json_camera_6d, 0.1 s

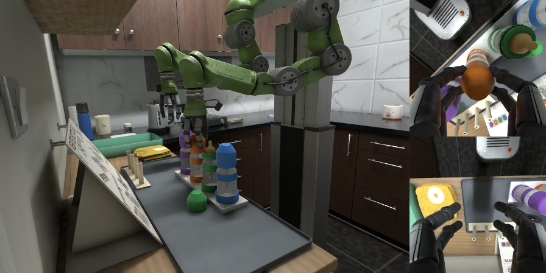R -149 -92 1038, 5 97 22, 48 17 -86, 56, tips 19 -36 147, 18 36 147, -18 36 147, -18 -37 147. L -26 20 820, 4 98 21, -25 22 -94, 34, tips 20 25 145, 18 -26 145, -18 -25 145, -18 26 146. Base. Camera 354, -5 -97 -22
{"right": {"position": [-0.149, -0.092, 1.038], "rotation": [0.878, -0.146, 0.456, 0.477, 0.170, -0.862], "gripper": 0.056, "thumb": [0.019, -0.036, 0.147], "index": [0.018, 0.036, 0.147], "middle": [-0.018, 0.036, 0.147], "ring": [-0.018, -0.037, 0.147]}, "left": {"position": [-0.026, 0.020, 0.820], "rotation": [0.968, 0.020, -0.249, -0.247, 0.216, -0.945], "gripper": 0.034, "thumb": [0.020, 0.025, 0.145], "index": [0.018, -0.026, 0.145], "middle": [-0.018, -0.025, 0.145], "ring": [-0.018, 0.026, 0.146]}, "base": [0.000, 0.000, 0.000]}

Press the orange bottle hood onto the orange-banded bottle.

{"right": {"position": [-0.151, -0.091, 1.037], "rotation": [0.878, -0.148, 0.456, 0.477, 0.170, -0.862], "gripper": 0.056, "thumb": [0.019, -0.036, 0.147], "index": [0.018, 0.036, 0.147], "middle": [-0.018, 0.036, 0.147], "ring": [-0.018, -0.037, 0.147]}, "left": {"position": [-0.023, 0.034, 0.823], "rotation": [0.968, 0.010, -0.251, -0.247, 0.224, -0.943], "gripper": 0.019, "thumb": [0.018, -0.001, 0.134], "index": [0.019, 0.012, 0.127], "middle": [-0.017, 0.012, 0.128], "ring": [-0.017, -0.013, 0.127]}, "base": [0.000, 0.000, 0.000]}
